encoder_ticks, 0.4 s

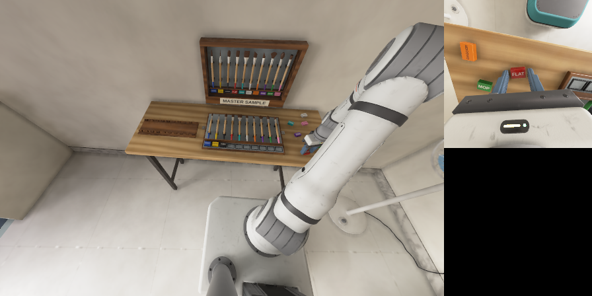R joints 34 31 119 0 31 131, 441 -254 8, 0 1 -100, -25 97 1, 41. Torso joints 448. Base. Camera -6 155 655, 55 4 -83, 8 -100 0
2433,2399,3398,2053,2398,3540,41,448,0,0,2048

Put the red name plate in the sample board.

2432,2399,3397,2053,2398,3540,1,448,0,0,2048
